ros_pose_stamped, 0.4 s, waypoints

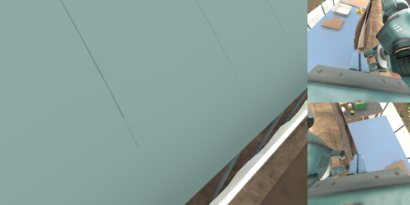R 273 -111 498, 28 54 -80, 96 -15 23, 2. L 280 256 466, 4 -82 -58, -100 -4 -2, 3. Base. Camera 1344 -1074 1065, -57 49 -66, 64 77 2
right_pose: {position: {x: 0.2729, y: -0.1105, z: 0.4984}, orientation: {x: -0.698, y: -0.641, z: -0.299, w: 0.109}}
right_gripper: {position: 0.0019}
left_pose: {position: {x: 0.2804, y: 0.2562, z: 0.4657}, orientation: {x: 0.636, y: -0.619, z: 0.336, w: 0.314}}
left_gripper: {position: 0.0031}
base: {forward: 0.0000, left: 0.0000, turn_left: 0.000}

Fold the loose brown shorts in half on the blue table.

right_pose: {position: {x: 0.2937, y: -0.1613, z: 0.4766}, orientation: {x: -0.704, y: -0.647, z: -0.286, w: 0.067}}
right_gripper: {position: 0.0000}
left_pose: {position: {x: 0.3019, y: 0.2069, z: 0.4463}, orientation: {x: 0.644, y: -0.611, z: 0.340, w: 0.310}}
left_gripper: {position: 0.0000}
base: {forward: 0.0000, left: 0.0002, turn_left: 0.000}
